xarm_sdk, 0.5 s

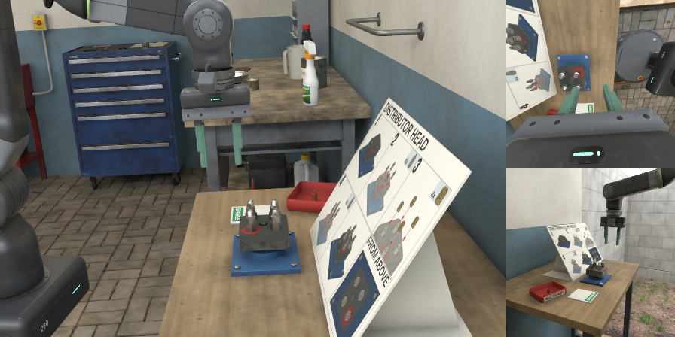R 507 8 198, 1 0 -100, -98 -20 -1, 46. Base. Camera 713 -873 475, -16 94 -31, 99 15 -5
arm.set_servo_cartesian([506.8, 8.4, 197.9, -179.3, -0.1, -78.5])
arm.set_gripper_position(357)
base.move(0.0, 0.0, 0.0)

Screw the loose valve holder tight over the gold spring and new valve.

arm.set_servo_cartesian([499.5, 7.1, 201.7, -179.5, 0.0, -66.6])
base.move(0.1, 0.0, 0.0)
